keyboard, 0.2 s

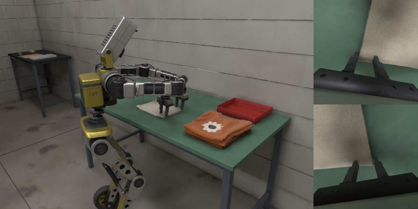R 32 670 1545, -10 99 10, 69 14 -71, 40. L 150 671 1658, -10 99 10, -69 -14 71, 40. Base. Camera 1506, -1 36 93, 100 2 0

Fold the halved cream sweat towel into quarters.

R> f10 L> f10
